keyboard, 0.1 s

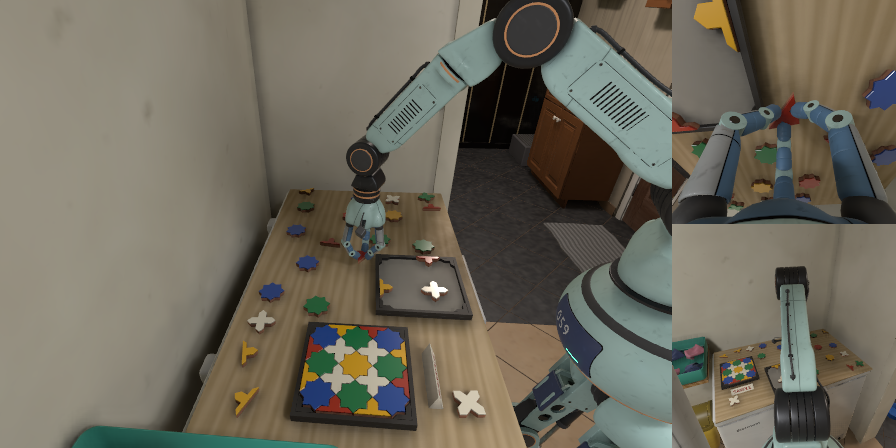R 62 534 737, -1 100 0, -76 -1 65, 14, tips 0 -12 147, 16 9 147, -13 8 147. Base. Camera 591, -1 52 85, 100 1 0

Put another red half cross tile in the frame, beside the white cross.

> d16 r2 s10 q3 x14
